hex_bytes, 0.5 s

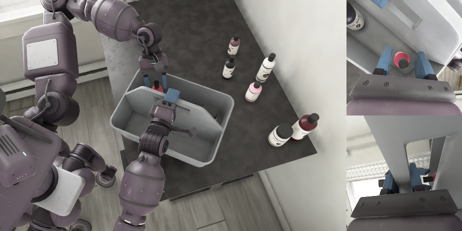R -16 738 411, 34 0 94, 0 100 0, 25. L -79 792 486, 8 79 -61, -99 0 -13, 49. Camera 1020, -2 91 42, 100 2 0

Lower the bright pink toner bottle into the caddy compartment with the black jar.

800800800800800800FFF8817956548127F37D8737
